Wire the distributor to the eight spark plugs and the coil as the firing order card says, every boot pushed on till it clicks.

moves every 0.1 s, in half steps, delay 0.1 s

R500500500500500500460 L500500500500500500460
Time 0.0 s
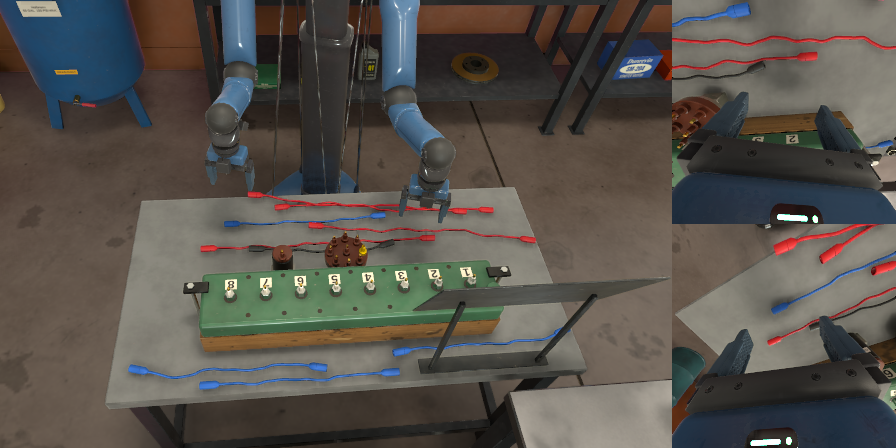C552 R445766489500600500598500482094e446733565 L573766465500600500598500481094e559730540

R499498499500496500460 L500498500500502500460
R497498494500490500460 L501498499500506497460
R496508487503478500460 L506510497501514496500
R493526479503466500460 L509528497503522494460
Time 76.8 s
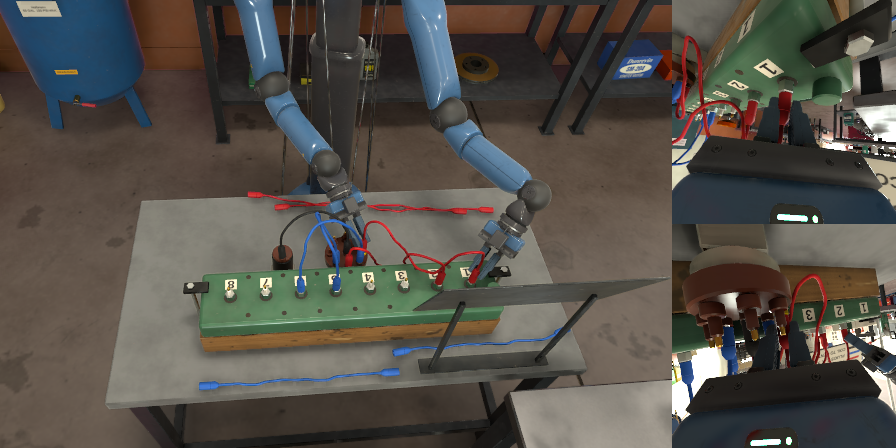C552 R534774446543554428587497550018e469736557 L601764418452574453571501429020e589722514

R496492507 L504484507
R488486520501500501512 L507476516500500497507
R481478532 L508472528501496499500
R475472541 L508472540503492497500
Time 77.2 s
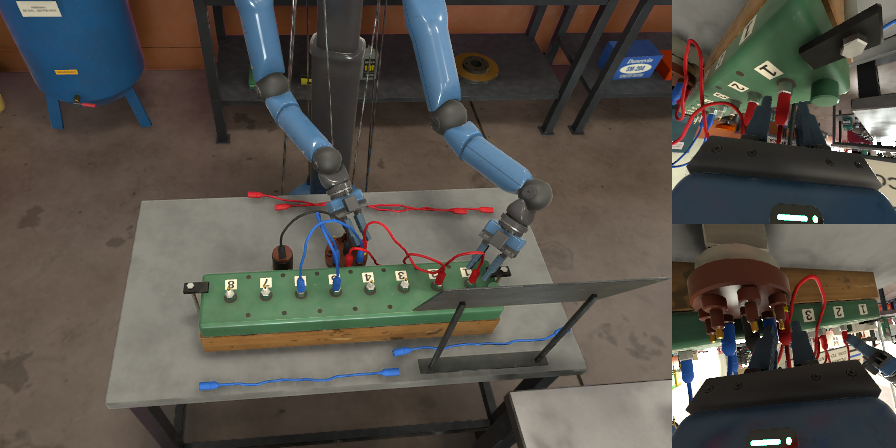C552 R533772447542557429587497550024e468736558 L602763419453576454571501429036e589722514

R469466552 L495480552504486496500
R462462562 L475490563506480494500
R446468568501506501500 L452498571506474494500
R428476569506512503500 L438502574507472493500
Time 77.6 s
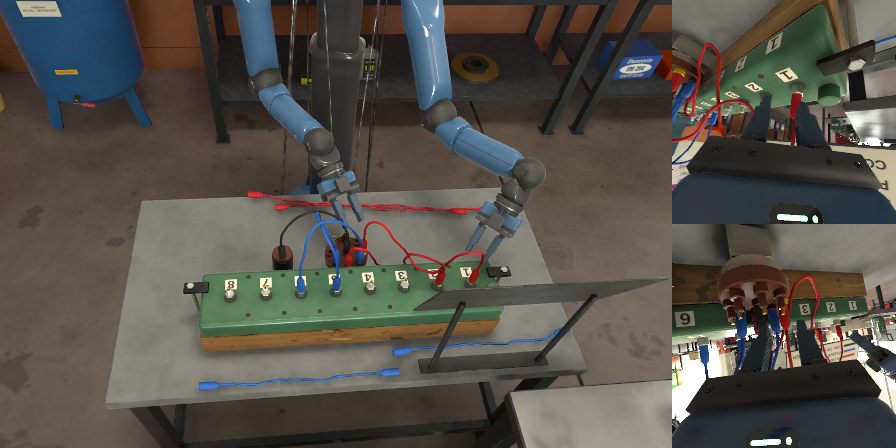C552 R525764460541557429587498549036e460739572 L600758432462579451580501440036e579732529

R406486555513520507500 L432502574509472495500
R389494537520530509500 L431500572509474495500
R383498529522536509500 L431502569509474497500
R382498530522538509500 L431502569509474497500
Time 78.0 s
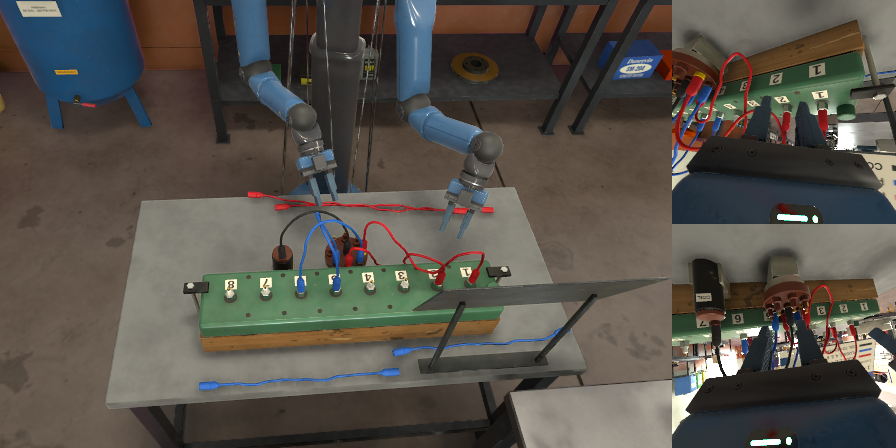C552 R504761472526567430594497533036e454739583 L585758448477583450591500458036e567738548

R382496533523540506500 L431504572509476497500
R381496534524540505500 L429504574510476499500
R379496536525540503500 L428504575510474499500
R380496537524542502500 L429504574508476500500
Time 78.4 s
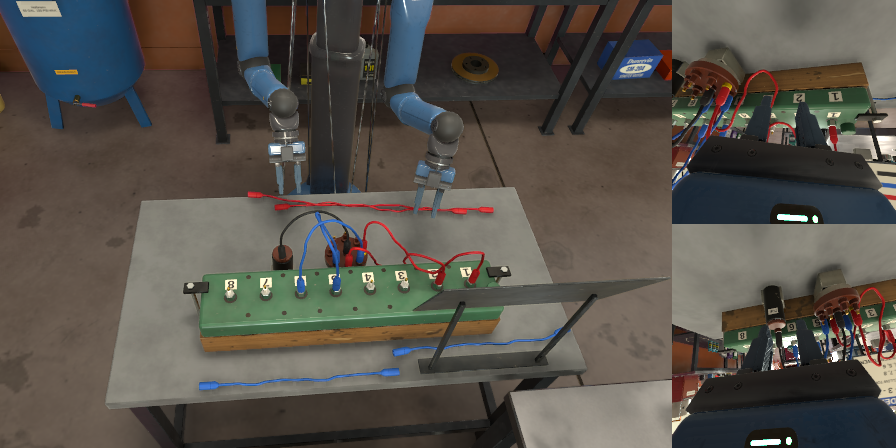C552 R482760478507577437600498508036e453739587 L571759462487587452597500474036e561739562

R386496535523542500500 L432504571508476500500
R395494532523540500500 L436504567508478500500
R415496527520534500500 L449506554507482502500
R437500521516526499500 L462508539504486501500
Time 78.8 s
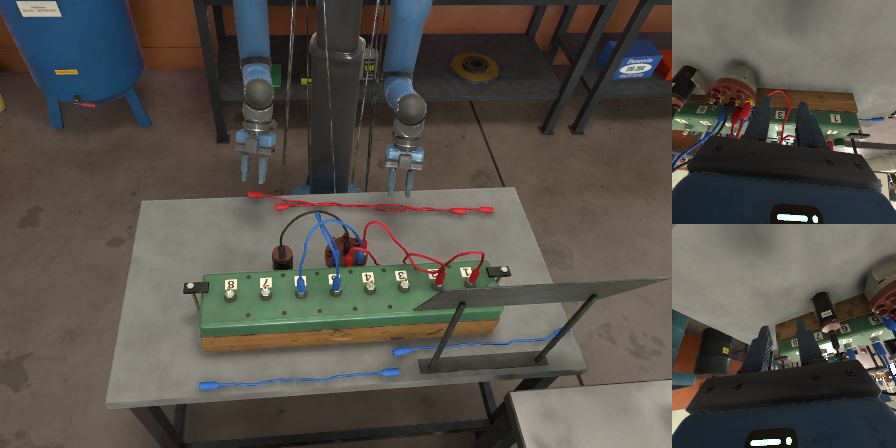C552 R455758487489588454597499475036e455739587 L555759480498590456600500494036e564737580

R462504512510516499500 L477506522503492500500
R482504504 L490506510
L497504503
hold
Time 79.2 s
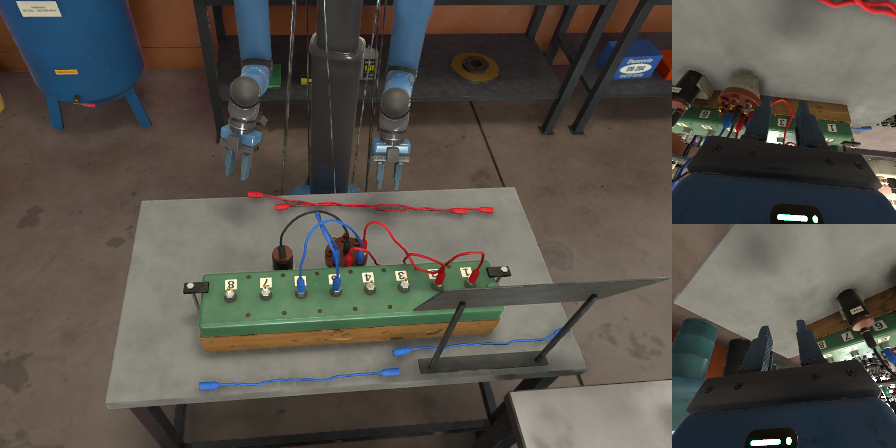C552 R448759490486591460594500465036e455739586 L551760484500590457600500500036e566736582

hold
hold
B501502505
B503505513
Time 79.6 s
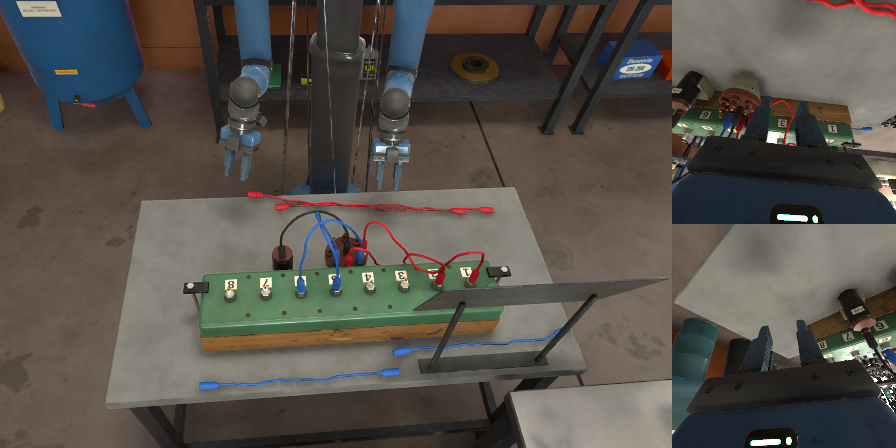C552 R448759490485591460594500465036e455739586 L551761484500590457600500500036e566736582

B505508522
B507511531
B509515540
B510518548
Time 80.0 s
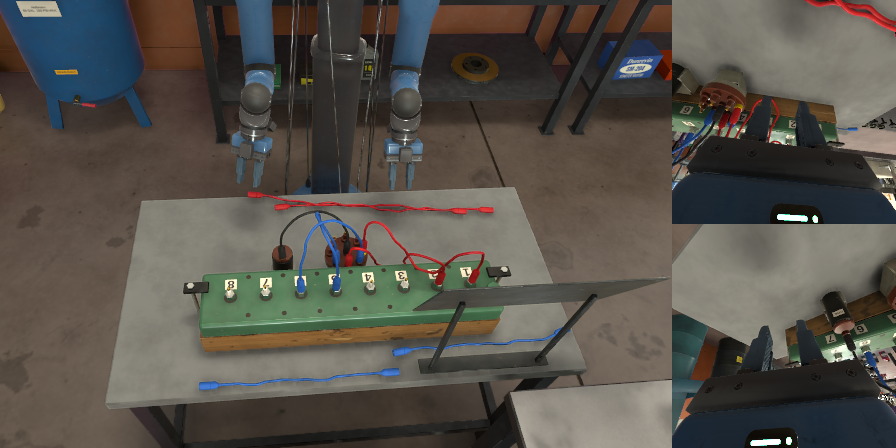C552 R462759480489591459597500475036e460739576 L565761485504590458600500509036e571736584

B511520554
R501500501 B513522561
L501500501 B514525566
B514527571
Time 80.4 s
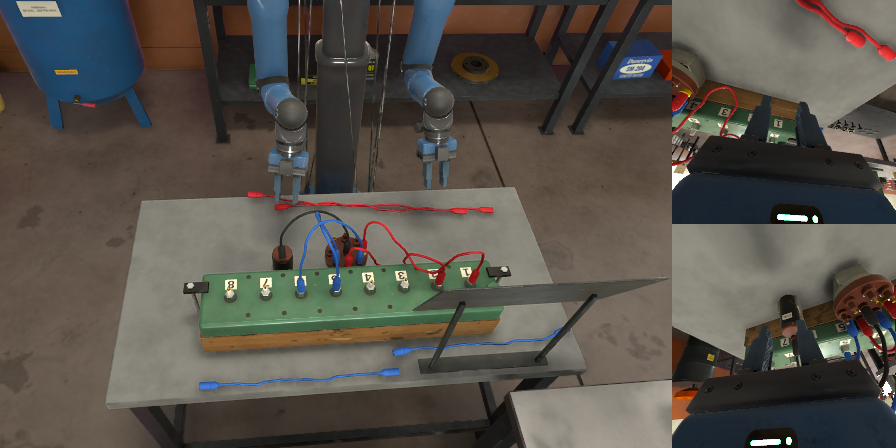C552 R492759466497591458600500493036e472739560 L592761489512590459596500527036e580736588

B515528575
B516529578
B516529579
B516530580
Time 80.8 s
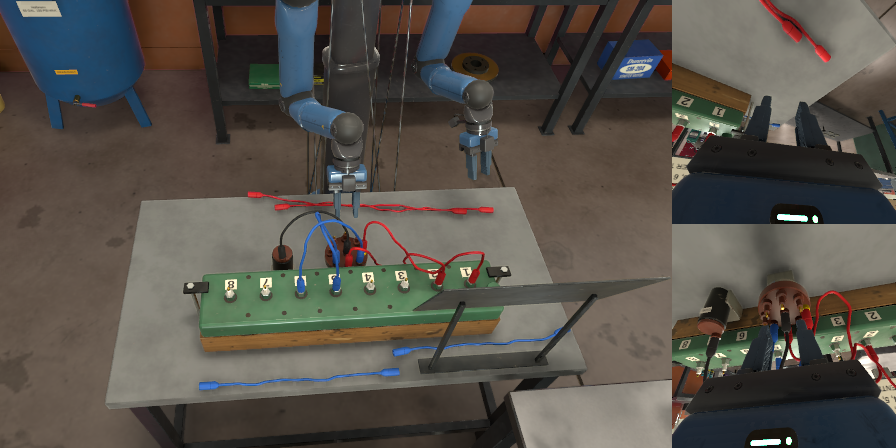C552 R528759457506591458599500513036e487739547 L622761500520591462589500546036e587736593

B516530580
B516529579
B515528576
B515527572
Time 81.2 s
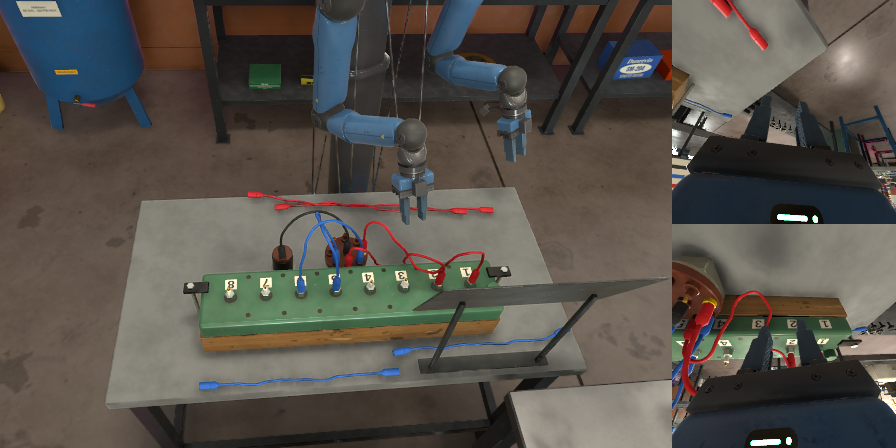C552 R572759456515591461593500537036e510739534 L652761521528591468575500566036e596736603

B514525567
B513522562
B511520556
B510518548
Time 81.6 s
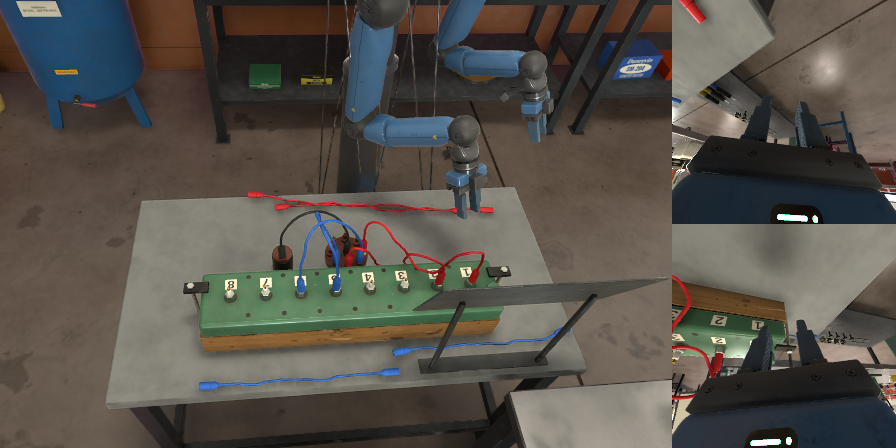C552 R607759463523591465584500555036e532739527 L673761543534591474560500580036e602736612

B509515540
B507512533
B505508524
B503505515
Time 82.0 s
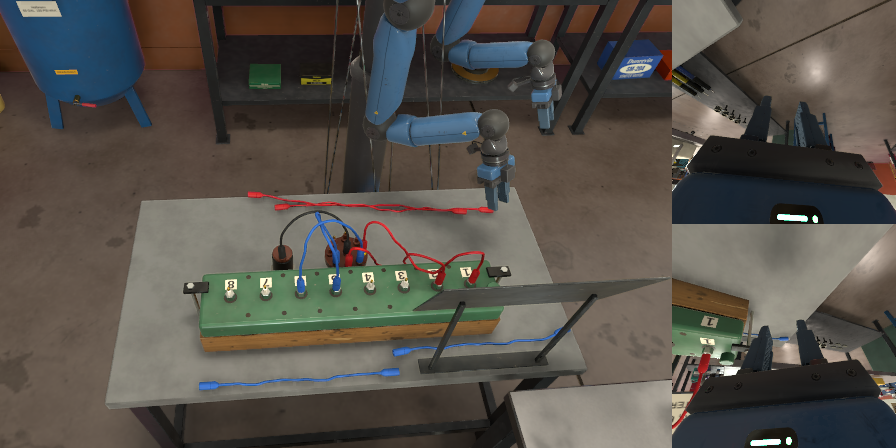C552 R627759471527591467577500564036e546739525 L683761558537591478550500587036e604736619

hold
hold
hold
hold
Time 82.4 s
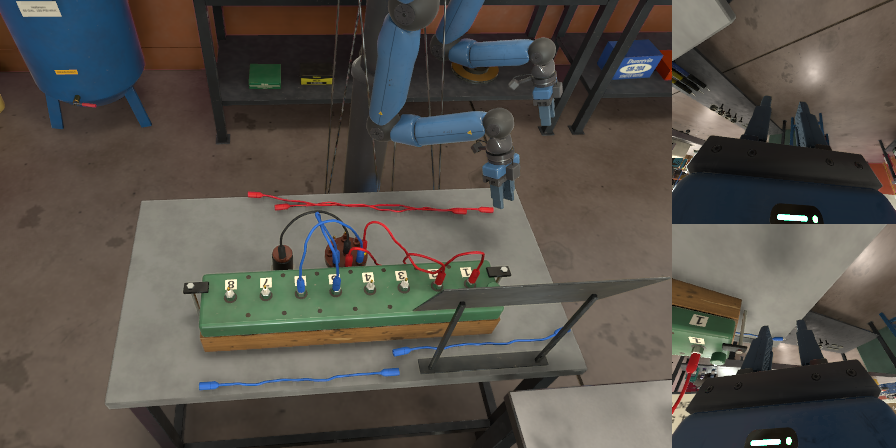C552 R629759472528591468576500565036e548739525 L683761560537590479549500587036e605736620

hold
hold
R501504501 L501504501
R500516500e500516500 L500516500e500516500
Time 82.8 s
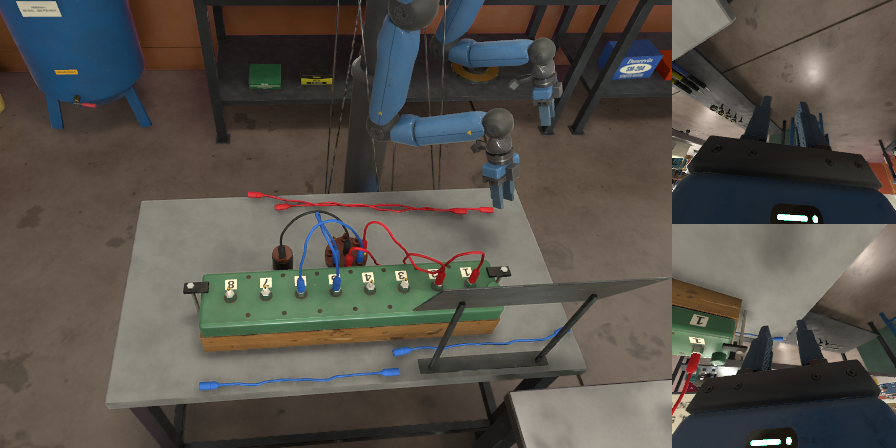C552 R629759472528591468576500565036e548739525 L684761560537590479549500587036e605736620

R499532499e500534500 L499532499e500534500
R499546499e499542501 L499544499e499542501
R500548500e496542501 L500548500e497540503
R500546500e499540501 L500546500e499540501
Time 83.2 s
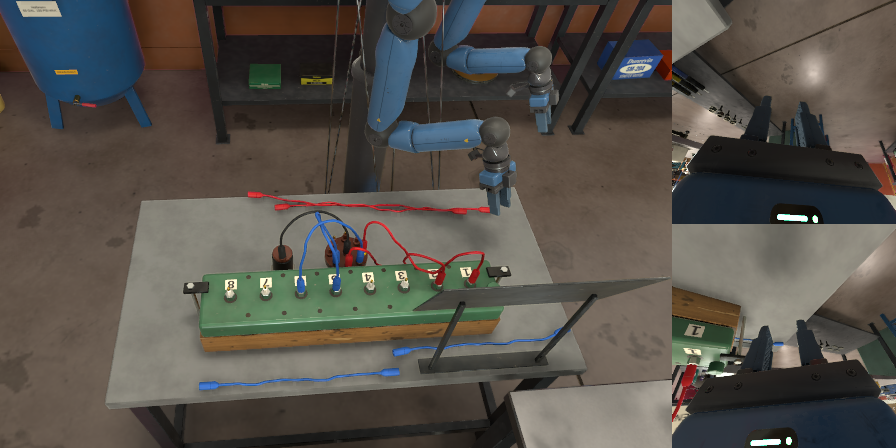C552 R629769472528591468576500565036e548747525 L683770560537591479549500587036e604744620

R500540500e500540500 L500542500e500540500
R500536500e501540499 L500536500e501540499
R500524500e506540497 L500524500e504542496
hold
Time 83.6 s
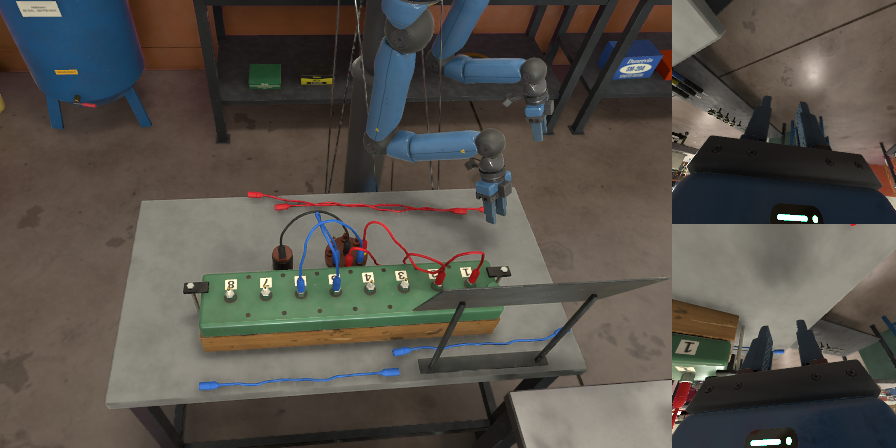C552 R629777472528591468576500565036e548756525 L683778560537590479549500587036e605753620

R500500500 L500500500
hold
hold
hold
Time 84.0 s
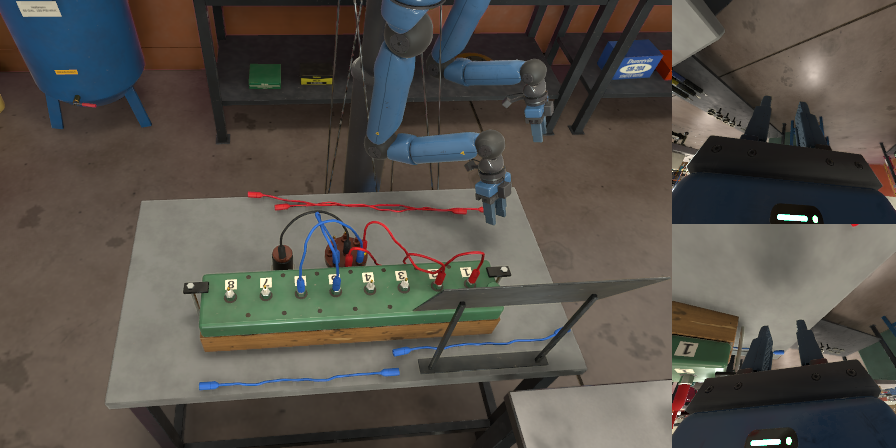C552 R629777472528591468576500565036e549757525 L683778560537590479549500587036e605754620

R501496496501504501500
R506494489504512501500
R512498478511524503500
R518504466515534505500
